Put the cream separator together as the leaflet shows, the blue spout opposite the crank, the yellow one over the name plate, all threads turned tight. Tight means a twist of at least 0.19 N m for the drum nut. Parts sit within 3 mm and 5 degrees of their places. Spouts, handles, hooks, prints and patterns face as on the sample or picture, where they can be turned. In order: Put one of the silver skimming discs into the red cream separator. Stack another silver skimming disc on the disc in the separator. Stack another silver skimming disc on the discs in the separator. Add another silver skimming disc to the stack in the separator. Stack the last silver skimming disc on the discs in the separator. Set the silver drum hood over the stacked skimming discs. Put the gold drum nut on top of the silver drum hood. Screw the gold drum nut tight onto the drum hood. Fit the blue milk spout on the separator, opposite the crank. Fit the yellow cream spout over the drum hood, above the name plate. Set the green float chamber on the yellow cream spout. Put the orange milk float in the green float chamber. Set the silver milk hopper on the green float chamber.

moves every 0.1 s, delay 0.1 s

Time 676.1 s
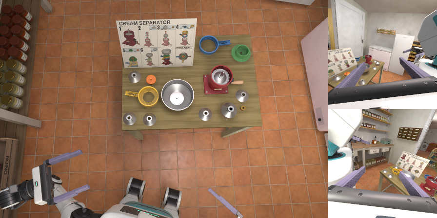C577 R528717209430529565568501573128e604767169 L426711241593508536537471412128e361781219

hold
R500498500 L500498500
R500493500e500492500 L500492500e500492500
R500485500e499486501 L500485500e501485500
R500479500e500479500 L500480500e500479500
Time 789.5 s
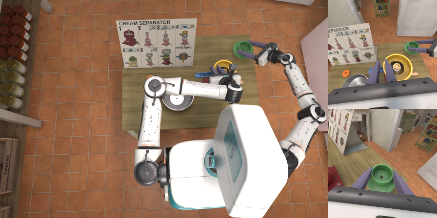C577 R610784405442556559571500570073e662731291 L557749358492570571599501510024e486702315

R483455480 L459509502501505500500
R483455481 L454517502501505500500
R483455481 L454519503501505500500
R482457479 L455521502501506500500
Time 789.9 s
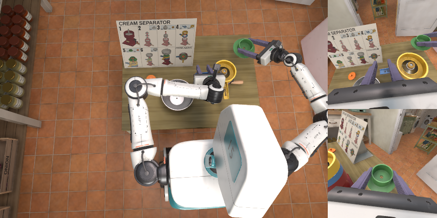C577 R603764396442556559571500570073e669721285 L540753359498569572600501502038e463706313

R480459477 L455522502501506499500
R478461474 L455523502501505500500e447510475
R476465471 L456524502501505500500e451508471
R473473468 L458526502501505500500e455510468
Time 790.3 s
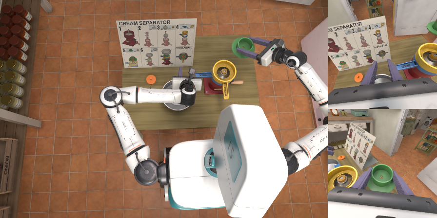C577 R594747385442556559571500570073e673714281 L520763360504567574600500494038e440710302

R470480465 L459528502501505500500e458511465
R468490462 L460529502501506500500e461510462
R469500462 L460530502501506499500e467510461
R471512466 L461531502501505499500e471508462
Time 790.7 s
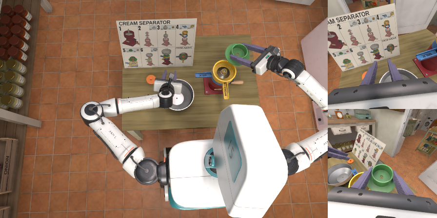C577 R581740370442556559571499570073e674712278 L502775361511566574599500485038e423715285

R476522472 L462532501501505500500e477505466
R485523482 L463531502501505500500
R494519492 L467528502501505500500e485510470
R498511498 L475522501501504500500e490514475
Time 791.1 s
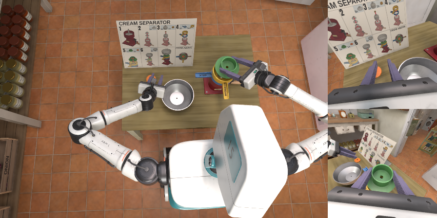C577 R573748359442556559571500570073e674714277 L485789362517565574597500477038e415719271

L483514500501502500500e495513483
L491507500
R501500500
L500500501
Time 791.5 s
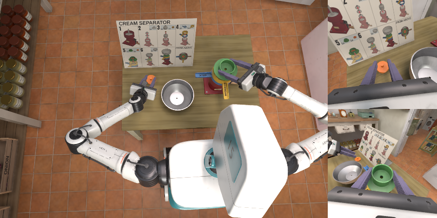C577 R573750359442556559571500570073e674715277 L478794362520564574597500474038e413722267

hold
hold
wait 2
R500504500 L500506503e501508499
R500507500 L500512507e503516499
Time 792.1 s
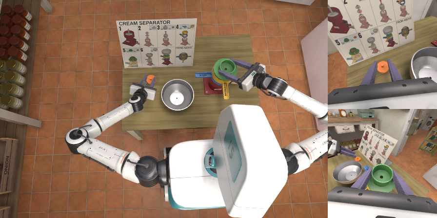C577 R573750359442556559571500570073e674715277 L478795362519564574597500474038e414723267

R500507500 L501516509e505520500
R500506500 L502516509e506521500
R500506500 L501514507e505518499
R500505500500500500519 L501510505500500499462e504513499
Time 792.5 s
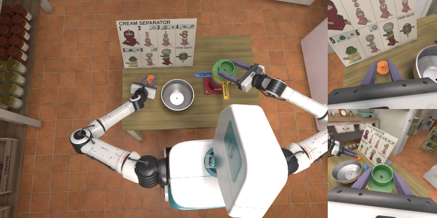C577 R573753359442556559571500570073e674716277 L479802366520565574597500474038e416732267

L500506503
R500502500
L501501501
hold
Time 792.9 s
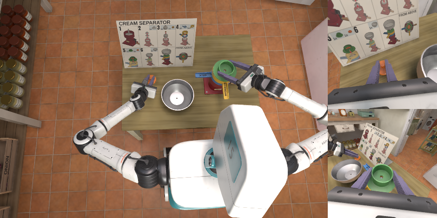C577 R573754359442556559571500570086e674716277 L479804367520564574597499474012e417734267

hold
hold
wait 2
R504492496 L500490499
R509484491 L501479499
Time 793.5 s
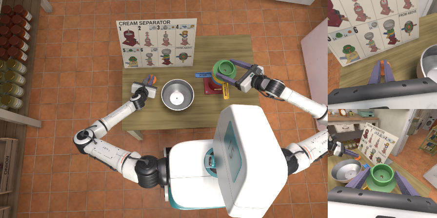C577 R573753359442556559571500570092e675715276 L479802367520564574597499474012e417733267

R515475486 L508467500501502501500
R521472486 L517460500501504501500
R530476495500501500500 L527458498500505500500
R539485507499503500500 L534459497500506500500e503487515
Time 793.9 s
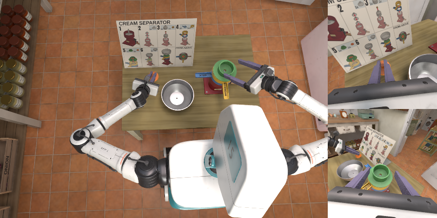C577 R583742354442556559572500570092e679710265 L486786366523564573595500470012e416728269

R545494517499504500500 L537460497500507500500
R547501523500504499500 L537460497500507500500
R546503524500504499500 L537460497500507500500
R543503523499505500500 L537460497500507500500
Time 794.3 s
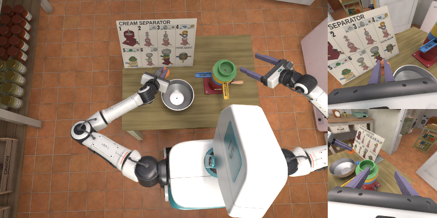C577 R603741363446557562576500566092e681708258 L502768365530564570592500460012e419723277

R533502518 L539461497500507500500
R522502512500502499500 L540464497500507500500e517486527
R511501506 L542467497500508499500e521484528
L544469496500508499500
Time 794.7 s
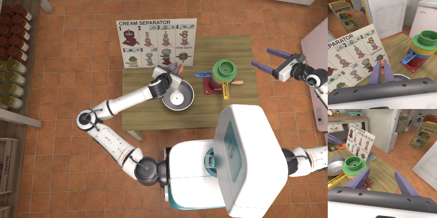C577 R613742368448557564578500563092e681708258 L520752364538564566587500450012e426717289

R500500500 L547473496500507500500
L549476496500507500500
L551480496500507500500
L552484495501508499500e537490525
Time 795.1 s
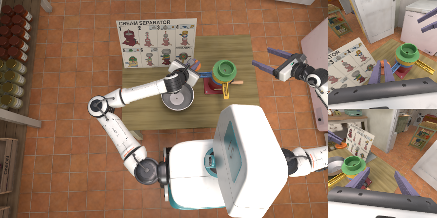C577 R613742368449557564578500563092e681708258 L542742362545565561581500441012e440713302

L553488495501507499500
L553492495500507499500
L552496495500507500500
L548500495500506500500
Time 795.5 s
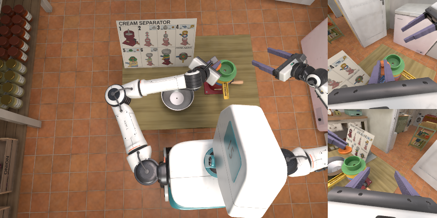C577 R613742368449558564578500563092e681709258 L565738360552565556574500432012e458710311

L534506497501504499500
L518510499501503499500
L507508500
L502503499
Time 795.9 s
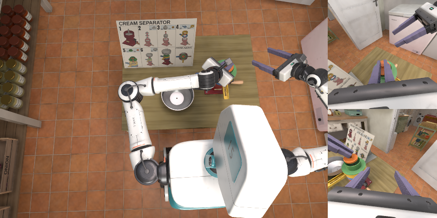C577 R613742368449557564578500563092e681709258 L575741359555564554570500429012e466712313

L501501499
hold
hold
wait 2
L499507500499500500500
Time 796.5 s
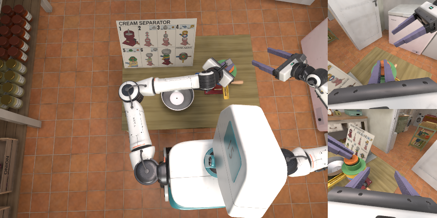C577 R613742368449557564578500563092e681709258 L576741359555564554570500429012e466713313

L499515500e498505499
L499518501
L500517500
L500513500
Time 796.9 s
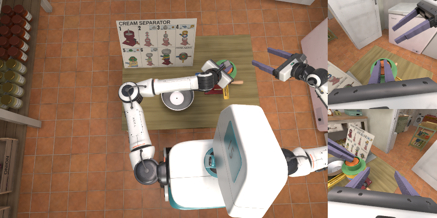C577 R613742368449557564578500563092e681708258 L575748359555564554570499429012e465716313

L500509500
L500506500
L500504500500500500513
L500503500
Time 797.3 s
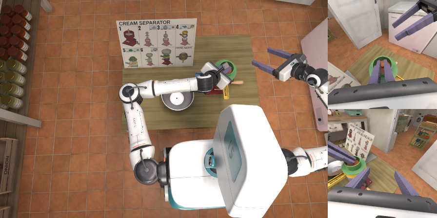C577 R613742368449557564578500563092e681708258 L575751359555564554570499429012e465718313

hold
L500503500
hold
hold
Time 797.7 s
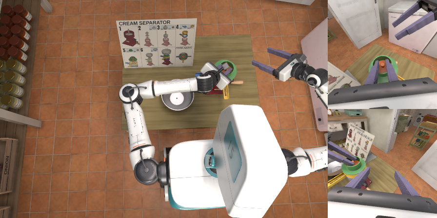C577 R613742368449557564578500563092e681708258 L575752359555564554570499429025e465718312

hold
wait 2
R506496500 L500491499
R513492500 L500482499
R523486501 L499475500
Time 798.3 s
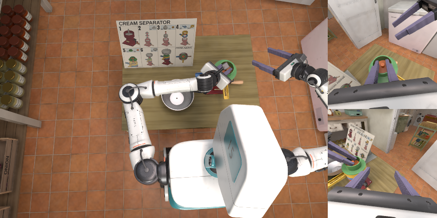C577 R615741368449557564578500563092e681708257 L575749359555564554570499429025e465716313

R530482502 L496474500500500500515
R532480502 L486480498500498499500
R530481502 L473491495500496499500
R523485501 L462504494500495499500e465503488
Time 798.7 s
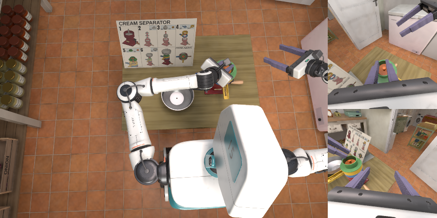C577 R628733369448557564578500563092e681707254 L571740358554564555572499430025e460712312

R515490501 L456515493499495499500e459509483
R507495501500501500500 L454520492499495498500e459512479
L454521491500494498500
L454521492500494499500
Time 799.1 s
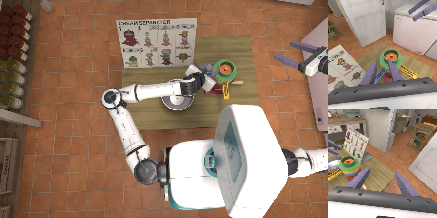C577 R633729369449557564578500562092e681707254 L552746354551563559577496436040e442717303

L455522492500494499500
L456524492499494499500
L456526492499494499500e466508463
L456527493500494499500e467505460
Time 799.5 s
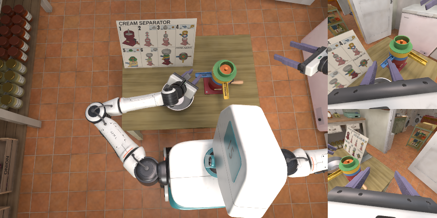C577 R633729369449557564578500562092e681707254 L532756351547562563582495444040e426723288

L457528492500494499500
L458528492500494498500
L459529493500495498500
L461529493499495499500
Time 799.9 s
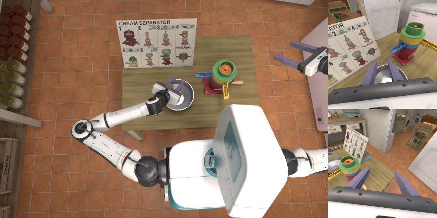C577 R633729369449557564578500562092e681706254 L513769347543560567587493451040e415724269

L464527494499495499500
L472520495500496499500
L482513497500497500500
L491507499
